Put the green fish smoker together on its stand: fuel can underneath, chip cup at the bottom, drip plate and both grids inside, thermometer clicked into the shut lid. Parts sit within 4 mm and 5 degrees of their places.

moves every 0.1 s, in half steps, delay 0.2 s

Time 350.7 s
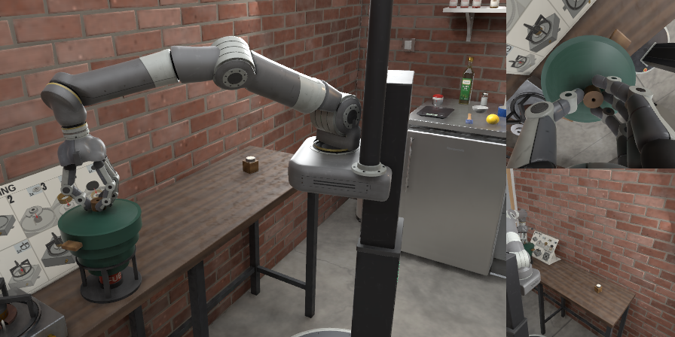C522 R393626517510599502598490519033t500475676i530512675m500531680r470512675e483544530

Rt500492500i500513502m500507499r500513502
Rt500489500i500518502m500509498r500518502
Rt500491500i500517502m500505499r500517502
Ri500512502m500499500r500511502
Rm500496500r500506501
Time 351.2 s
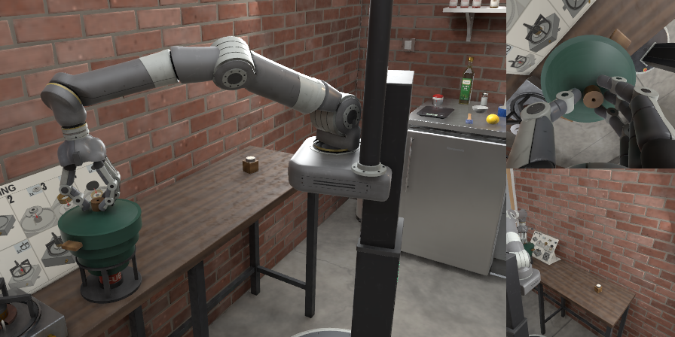C522 R393626517510599502598490519047t500467676i530525677m500538678r470525676e483544530

Rr500503501
hold
Ri500501500
hold
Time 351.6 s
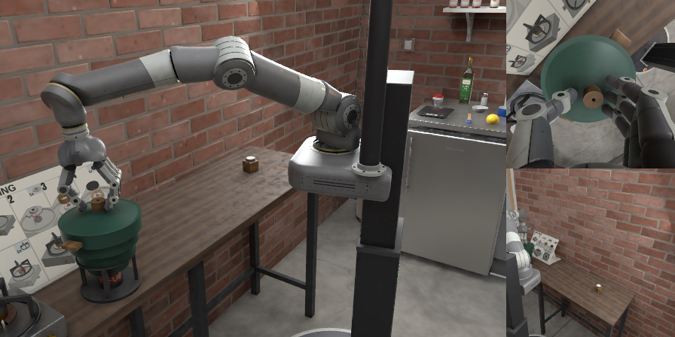C522 R393626517510599502598490519049t500463676i530534678m500535678r470534678e483544530

hold
R501480501t500491500i500509500m500508500r500509500
R504460504t500487500i500513500m500512500r500514500
R513448523500498500500
R523450547500494500500m500507500
R534472571500492500500
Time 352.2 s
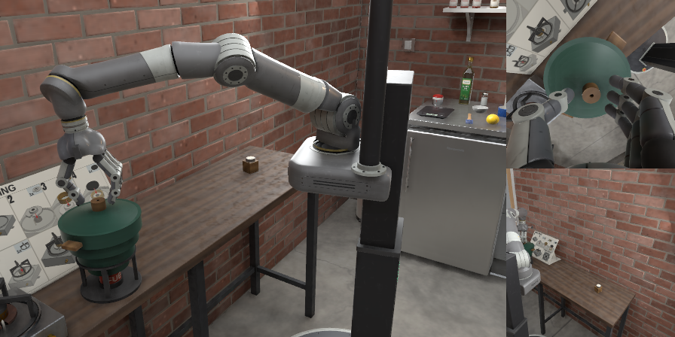C522 R394619519510599502598490519067t500454676i530545678m500544678r470545678e484540532

R542498586500490500500
R545514593500490500500
R547516595500490500500
R545518593503490500500
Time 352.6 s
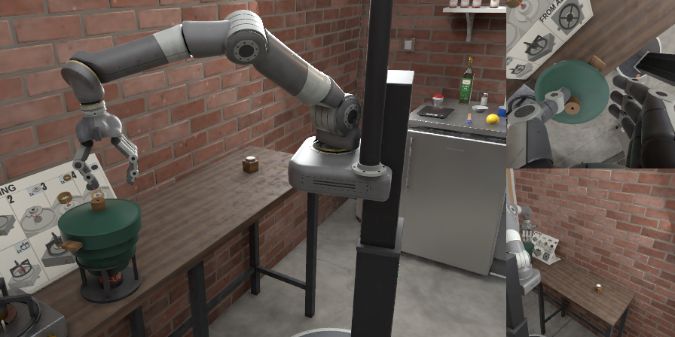C522 R401616535509600502596491525073t500451676i530547678m500547678r470547678e491529535

R545518593503490500500
R544520592501490499500
R544522592500490500500
R544522592500490500500
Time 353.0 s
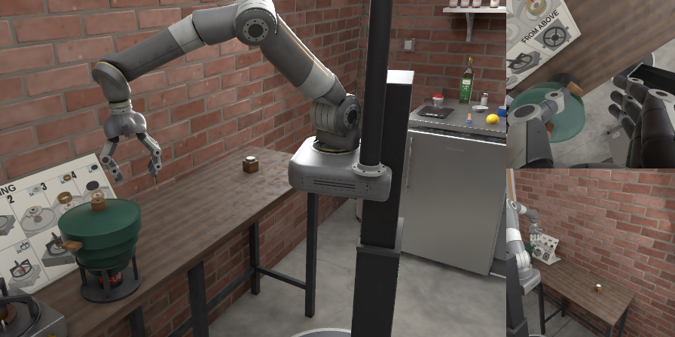C522 R412621558508600503594491534073t500451676i530547678m500547678r470547678e498518543

R545520593501490499500
R544522592501490499500
R544522592501490501500
R545522593501490501500
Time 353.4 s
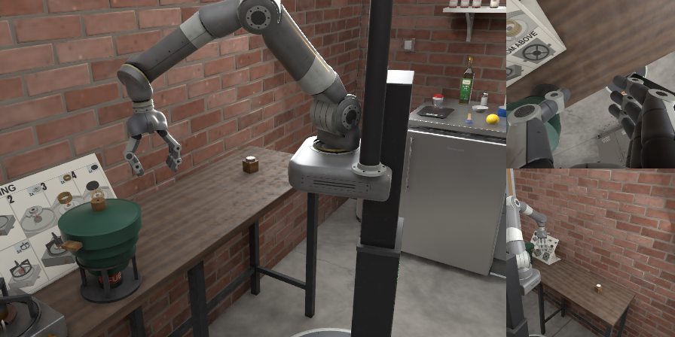C522 R421626577508600503591491541073t500451676i530547678m500547678r470548678e500513549

R547520592500490500500
R544520592500490500500
R544522592500490500500
R545522593500490500500
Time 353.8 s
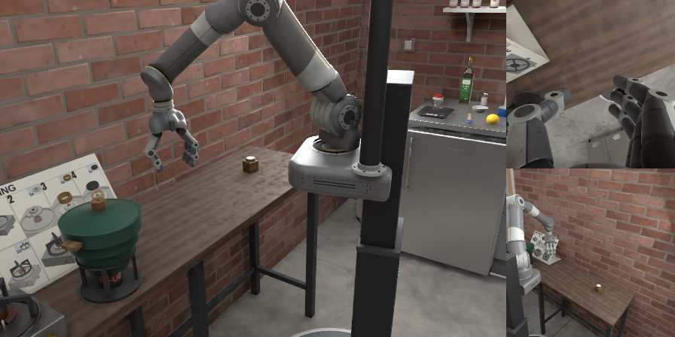C522 R431631597507600503587492548073t500451676i530547678m500547678r470548678e502510557

R545522593500490500500
R544522592501490501500
R544522592501490501500
R546520591500490500500
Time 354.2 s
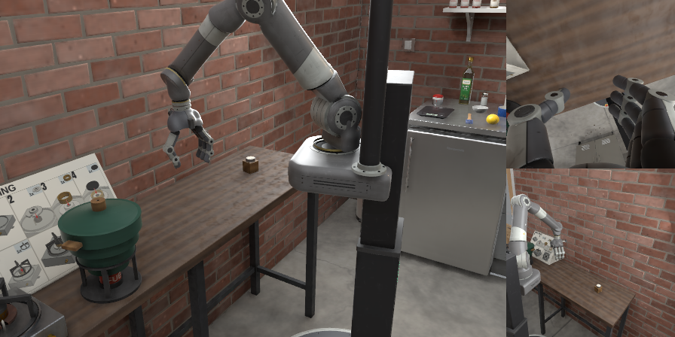C522 R442637621506600504583493556073t500451676i530547678m500547678r470548678e500508569

R544522592500490500500
R544522592501490501500
R545522593501490501500
R547522592500490500500
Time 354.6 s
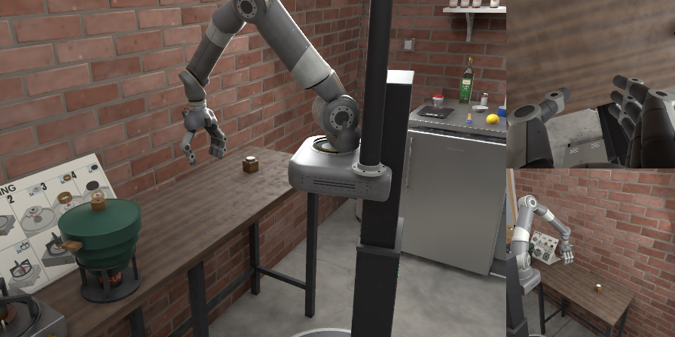C522 R451641639506600504578493562073t500451676i530547678m500547678r470548678e498509578

R544522592500490500500
R544522592501490501500
R547522592501490501500
R544520592501490501500
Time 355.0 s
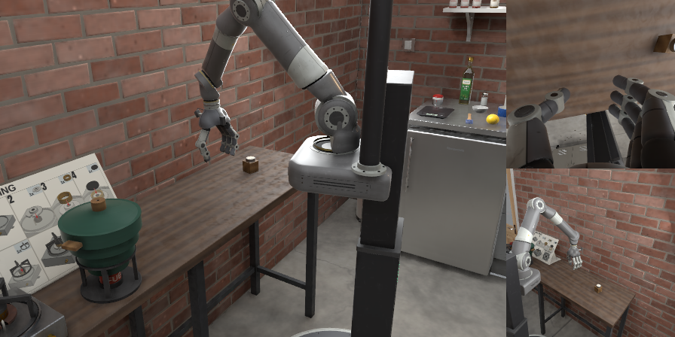C522 R461646659505600504573494568073t500451676i530547678m500547678r470548678e496512591

R545522593500490500500
R544522592499490501500
R544522592500490503500
R546524591501490501500
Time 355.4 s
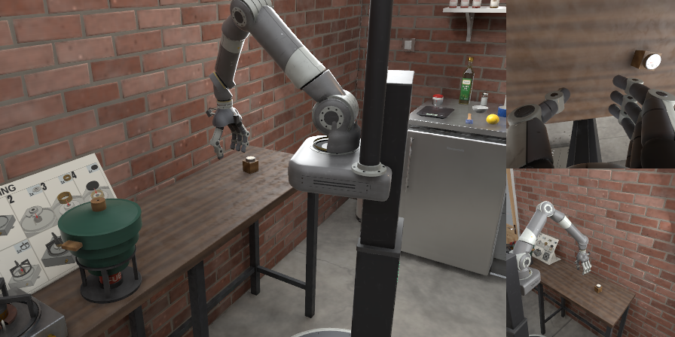C522 R472652683504600503567495574073t500451676i530547678m500547678r470548678e495519610

R546526591501490501500
R543528590501490501500
R543528590501492501500
R540530582501492501500
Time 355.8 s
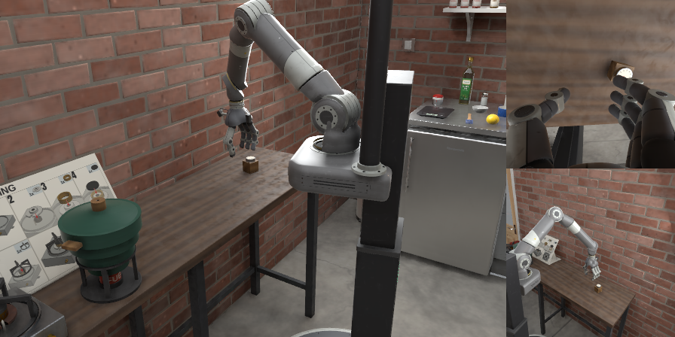C522 R482658703503600504560495580073t500451676i530547678m500547678r470548678e498527626

R534532569501492501500
R520530541
R506526516
R500514500
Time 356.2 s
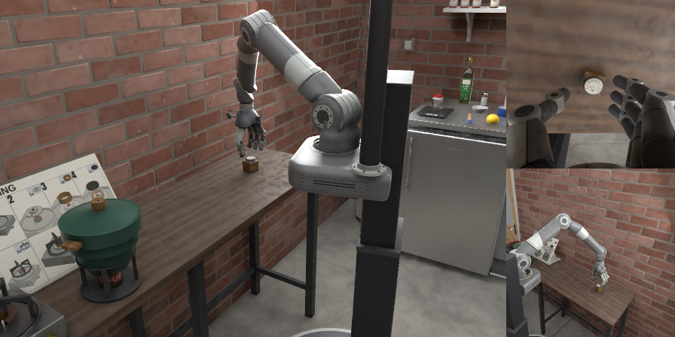C522 R489665718503600503556496583073t500451676i530547678m500547678r470548678e501535639

hold
R500500500
hold
hold
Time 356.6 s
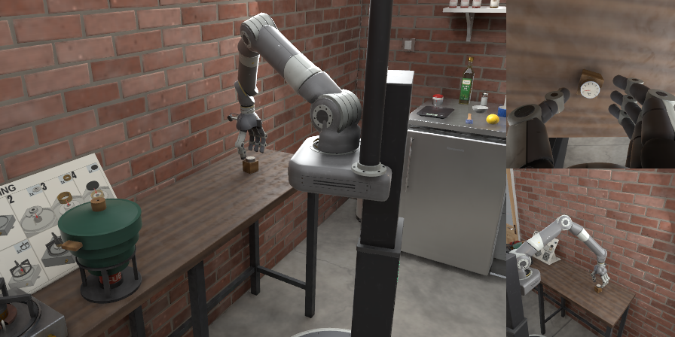C522 R489667718502600504556495582073t500451676i530547678m500547678r470548678e500536639

hold
R500514497t500504500i500496500m500496500r500496500
R499528496t500512500i500488500m500488500r500488500
R499530496m500488500
R499524499t500512500i500488500m500488500r500488500
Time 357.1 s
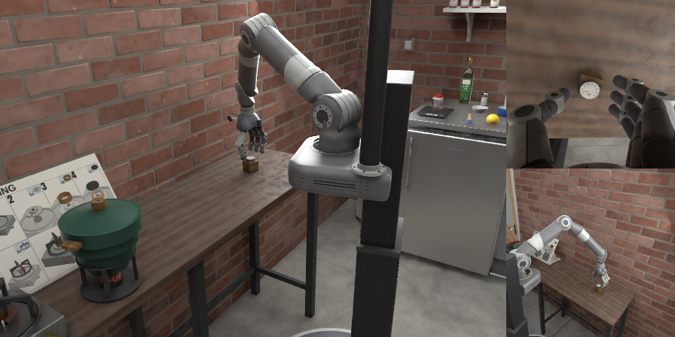C522 R489668718502600504556495582073t500451676i530547678m500547678r470547678e500537640

R501512499t500512500i500488500m500488500r500488500
Rt500512500i500489500m500489500r500488500
Rt500502500i500499500m500498500r500499500
Rt500503499i500500499m500499499r500500499
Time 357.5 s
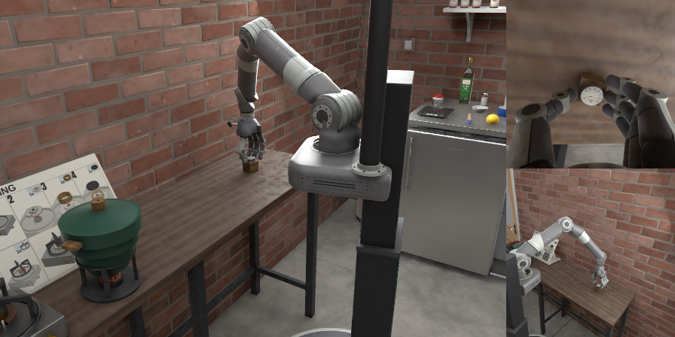C522 R489673718503600504556495582046t500464676i530533678m500533678r470533678e499540641

R500500500t500505498i500500499m500497498r500501499
R500498500
R500490500t500507499i500496500m500495499r500497500
R500478500t500505499m500494499
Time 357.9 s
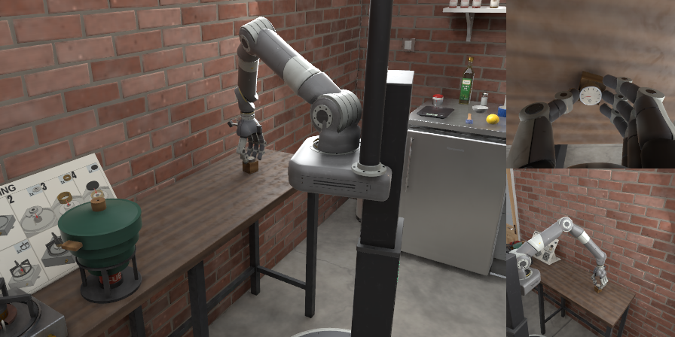C522 R489673718502600504556495582037t500469675i530529677m500530678r470529677e499540641

R500458500t500505499
R500442500t500505499i500498500m500492499r500498500
R499450499r500498500
R500468500
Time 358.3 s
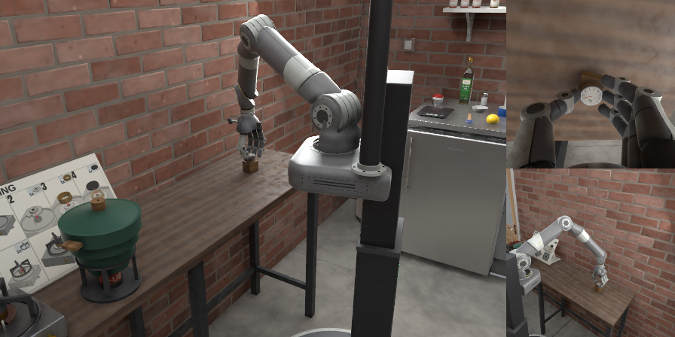C522 R489668718502600504556495582036t500471675i530525677m500530678r470527677e500537639

R500486500t500506499i500499500m500491498
Ri500499500r500499500
R500500500
hold
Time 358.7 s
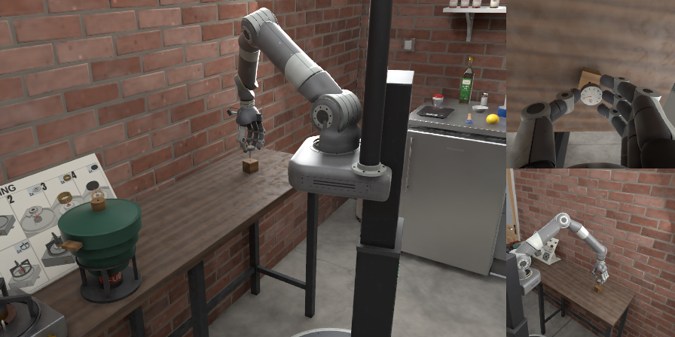C522 R489660718502600504556495582036t500471675i530524677m500530679r470525677e501532636

R499496499t500509497i500497499m500489497r500498499
R495484488t500517494i500494498m500485496r500494498
R488472471t500523491i500490497m500481495r500490497
R474464443
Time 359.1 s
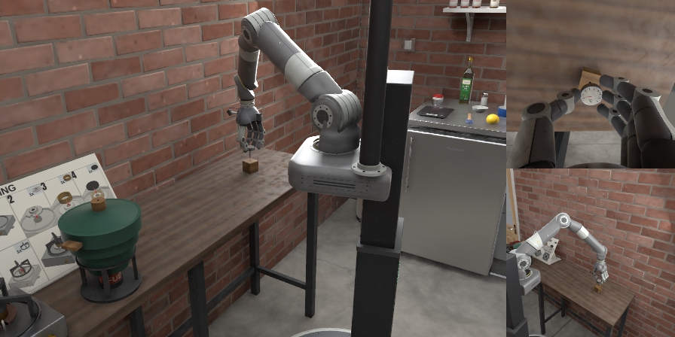C522 R489660718502600504556495582036t500471676i530523677m500530679r470524677e501532636

R462460421t500520493m500477494r500494499
R456462411i500496499m500473492r500496500
R456466408m500471491
R456470408500500497500
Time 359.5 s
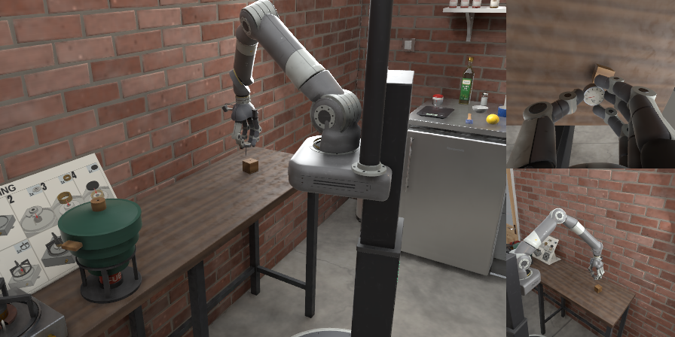C522 R482651704502600505556495582034t500477674i530514674m500534680r470515674e500521622

R455472407
R453474405
R455476407
R457476407
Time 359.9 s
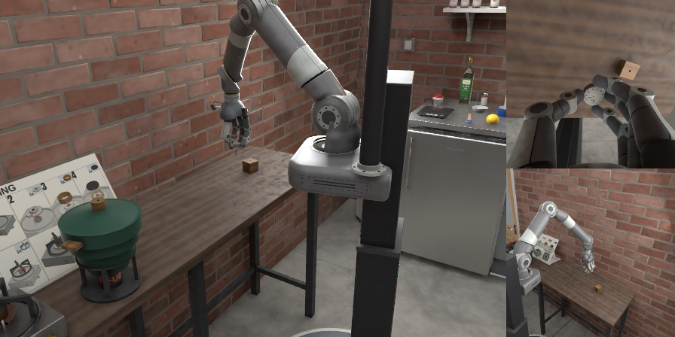C522 R472645683503600505556494582034t500477674i530512674m500534680r470513675e500513606

R456476405
R453476405
R455476407i500499500m500470490r500499499
R455476407500500497500
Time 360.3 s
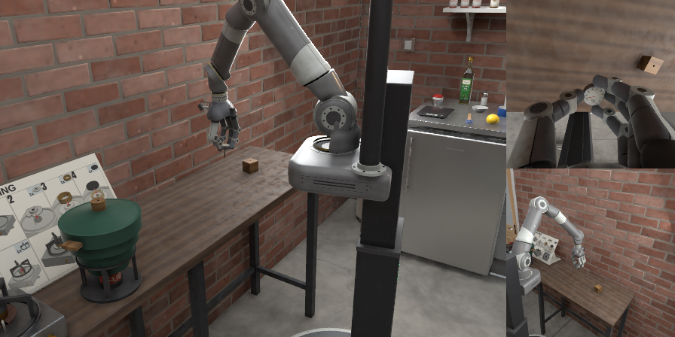C522 R462639662503600505556494582034t500477674i530512674m500534680r470513675e503507592

R455476407
R455476407
R457476407
R455476407
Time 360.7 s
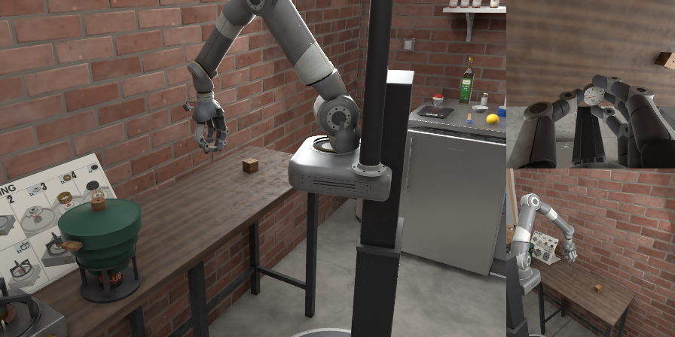C522 R453635643504600506556493582034t500477674i530511674m500534680r470512674e505505583

R455476407
R455478407500498500500
R455476407
R455476407500500500500
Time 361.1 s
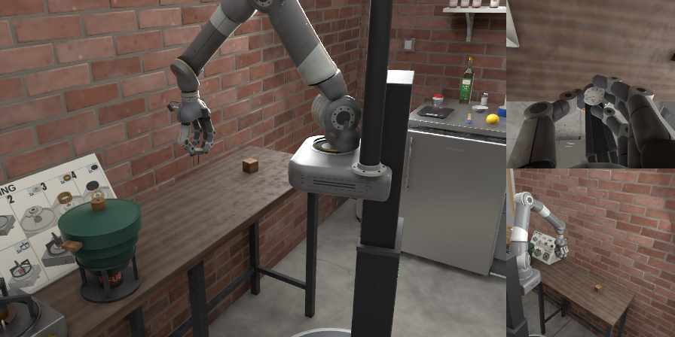C522 R444629622504600506556493582034t500477674i530511674m500534680r470512674e508503574

R455476407
R456476405
R456476405
R455476407
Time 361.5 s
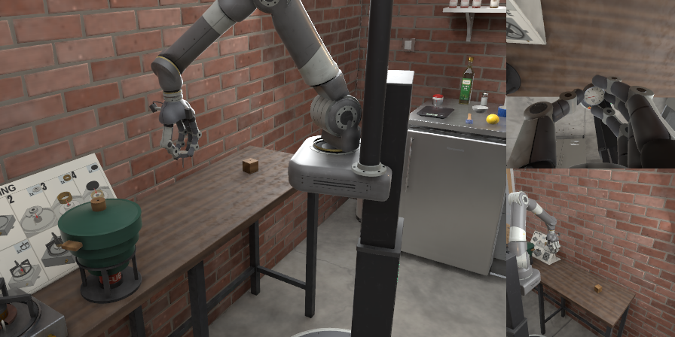C522 R433624601504600507556492582034t500477674i530511674m500534680r470512674e509503567

R455478407501500499500
R455478407t500517495m500469490
R456476405
R456476408
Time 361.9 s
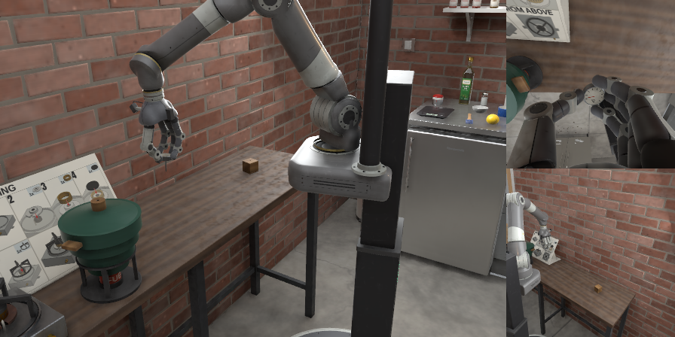C522 R424618580504600507556492582034t500477674i530511674m500534680r470512674e508505559

R456476408
R455478407
R455478407t500515495m500472492r500501501
R455478407500500500500t500514496i500501501m500474492
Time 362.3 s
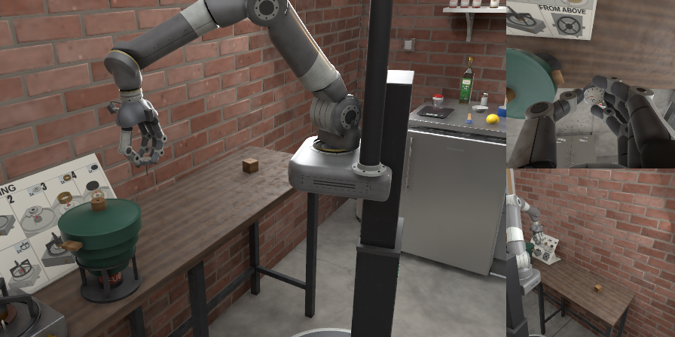C522 R412612556505600507556491582034t500477675i530511674m500534680r470512674e502512549

R455478407t500513496m500473492r500502501
R453482405t500512496i500502501
R455484407t500511496m500476493
R460490413500500500500t500510497i500502501m500477494r500502501
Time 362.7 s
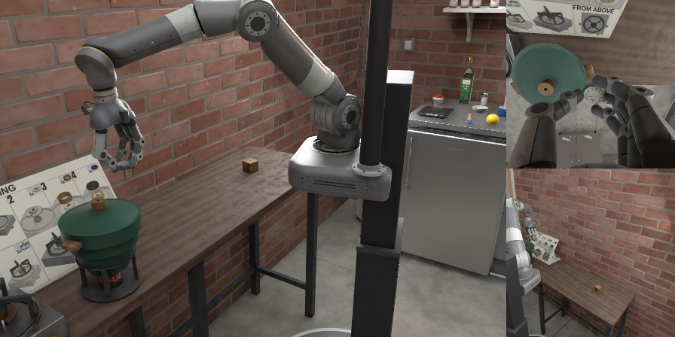C522 R402607535505600508556491582034t500476676i530512675m500533680r470513675e494522542

R465498424m500477493
R477510453t500510497m500475492
R490518482
R497512497t500510497i500501500m500479494r500501500
